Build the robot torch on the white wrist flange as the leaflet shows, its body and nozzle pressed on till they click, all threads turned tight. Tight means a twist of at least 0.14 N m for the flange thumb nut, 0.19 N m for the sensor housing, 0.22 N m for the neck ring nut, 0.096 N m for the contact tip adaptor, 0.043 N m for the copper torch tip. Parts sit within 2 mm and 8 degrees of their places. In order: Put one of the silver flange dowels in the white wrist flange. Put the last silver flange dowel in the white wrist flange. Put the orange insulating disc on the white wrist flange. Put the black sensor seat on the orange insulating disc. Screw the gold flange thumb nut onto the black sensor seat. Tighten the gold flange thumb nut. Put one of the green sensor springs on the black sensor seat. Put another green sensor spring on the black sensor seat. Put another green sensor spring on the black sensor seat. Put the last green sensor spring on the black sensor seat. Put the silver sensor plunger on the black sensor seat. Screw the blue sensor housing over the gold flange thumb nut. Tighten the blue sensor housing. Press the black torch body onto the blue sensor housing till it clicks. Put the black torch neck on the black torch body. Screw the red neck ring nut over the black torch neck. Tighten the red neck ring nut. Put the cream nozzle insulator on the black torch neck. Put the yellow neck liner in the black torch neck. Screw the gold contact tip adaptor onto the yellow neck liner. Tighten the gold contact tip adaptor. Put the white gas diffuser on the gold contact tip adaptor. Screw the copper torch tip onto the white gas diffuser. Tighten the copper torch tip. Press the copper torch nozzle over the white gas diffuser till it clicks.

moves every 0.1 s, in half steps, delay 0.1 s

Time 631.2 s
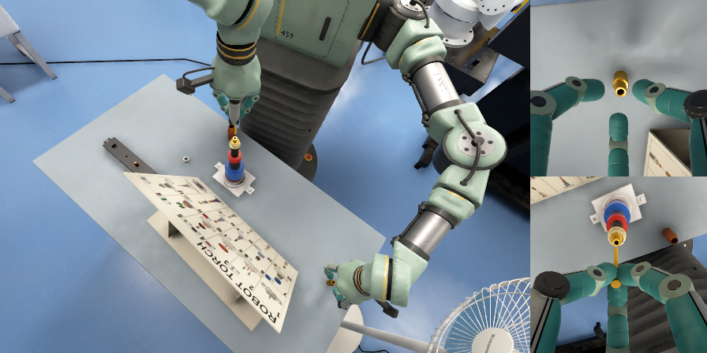C565 R495610333499600500500500600000t500490646i506502646m493503645e440562376 L567677254500600501477500403029t500522647i519489646m481489646e605595309

R499512504
R498512502
R498512502
R499512504
R499512504
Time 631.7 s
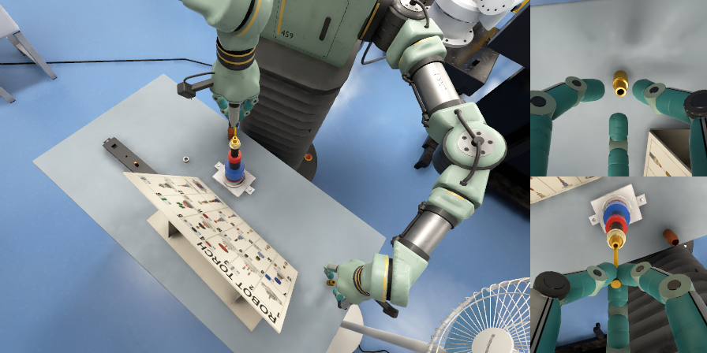C565 R494613333500600500500500600000t500490646i506502646m493503646e439563376 L567677254500600501477500403029t500522647i519489646m481489646e605595309

R499512504
R501512504
R501512504
R500510502
R498508502
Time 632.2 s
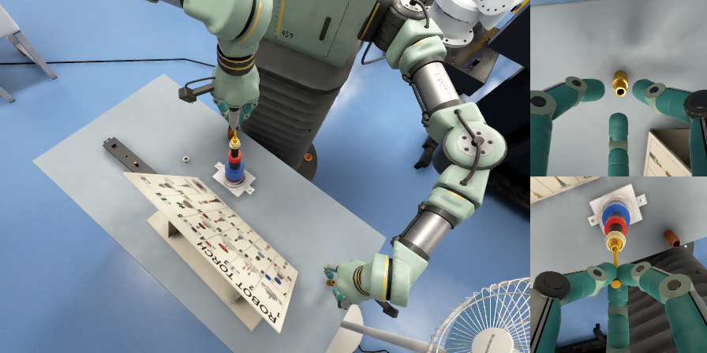C565 R495616334499600500500500600000t500490646i506502646m493503646e439565376 L567677254500600501477500403029t500522647i519489646m481489646e605595309

R498506502i495496496
hold
hold
hold
hold
R501516504
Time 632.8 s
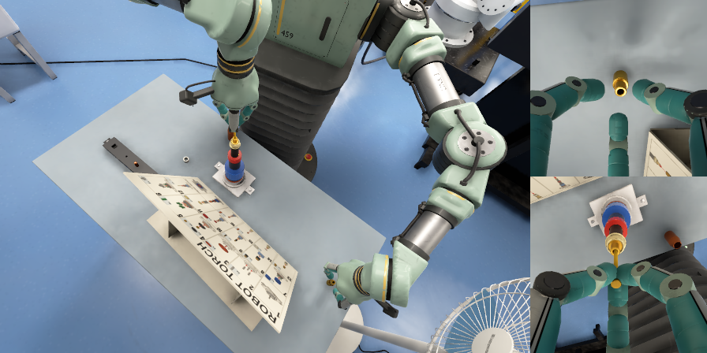C565 R494617333499600500500500600000t500490646i506502645m493503646e439566375 L567677254500600501477500403029t500522647i519489646m481489646e605595309

R499532504
R499548504
R499552504
R501548504
R501542504
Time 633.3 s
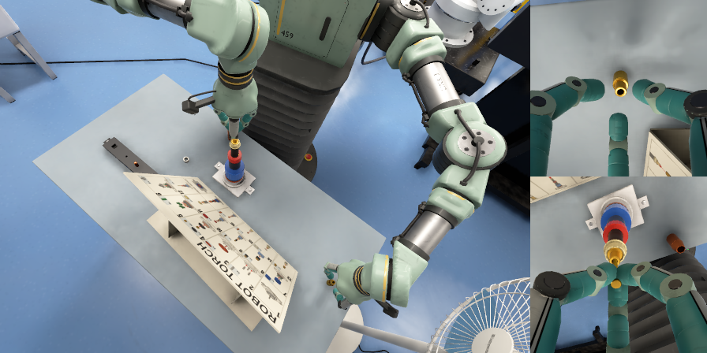C565 R494624333500600500500500600000t500490646i506502645m493503646e438570375 L567677254500600501477500403029t500522647i519489646m481489646e605595309

R499528504
hold
R498504502
hold
hold
R498502502t500503499i497498499m503498499 L499518504
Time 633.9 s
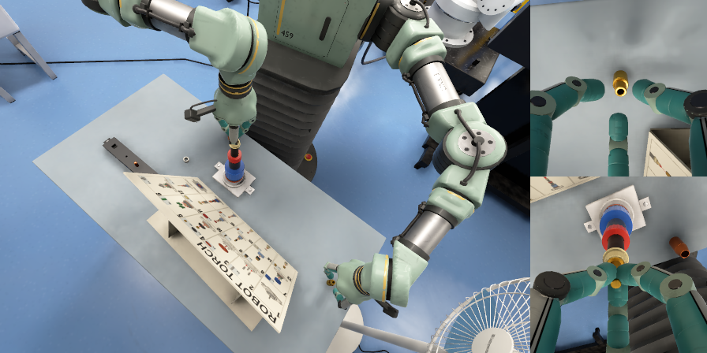C565 R494629333500600500500500600000t500490646i506502645m493503646e437574374 L567677254500600501477500403029t500522647i519489646m481489646e605595309

R499504504t500499500i499500500m501500500 L494538503
Rt500498500i501501500m499501500 L495552505
R499504504t500497500i502501500m497501500 L494552503t500496500i497502500m503502500
R498500502t500496500i504502500m496502500 L498536502t500495500i496502500
R498494502t500501500i501500500m499500500 Lt500495500m503502500
